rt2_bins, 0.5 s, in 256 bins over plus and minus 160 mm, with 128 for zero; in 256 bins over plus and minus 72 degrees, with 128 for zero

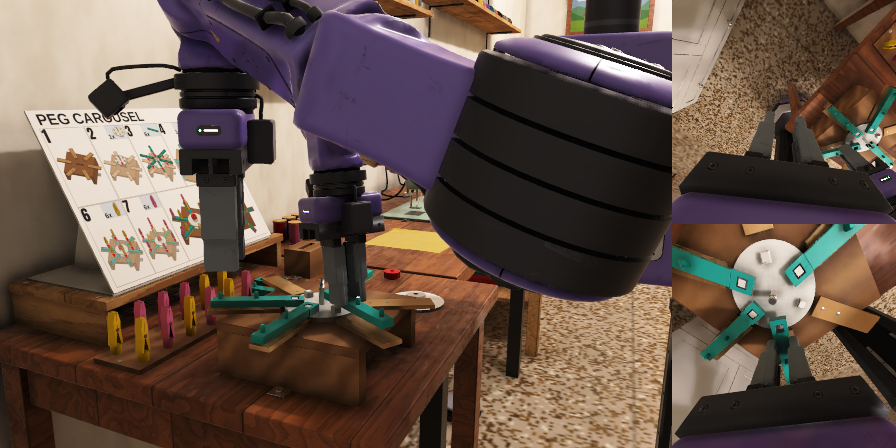R 327 153 112, -12 8 -99, -57 -82 0, 17. L 353 376 217, 0 0 -100, 41 -91 0, 28. Base. Camera 69 793 346, 38 -90 -21, -92 -39 -1

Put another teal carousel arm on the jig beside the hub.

0 129 128 119 129 128 127 255 128 128 128 128 128 128 180 128 128 128
